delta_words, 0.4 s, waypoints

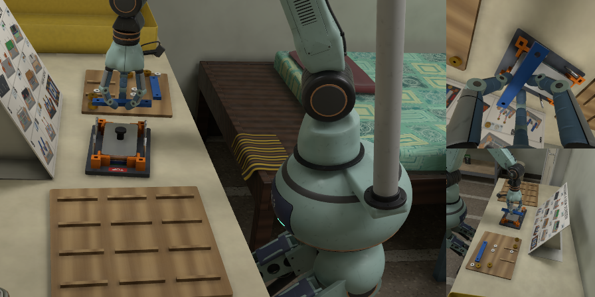R -156 735 1552, -2 100 1, 10 1 -100, 24, tips 0 -24 147, 14 10 146, -16 11 146. Base. Camera 837, 5 47 88, 99 -11 0

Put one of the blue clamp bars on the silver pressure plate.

R right 3 down 19 near 23 tipright 1 close 14t500506498i498496498m502497499 B499500500
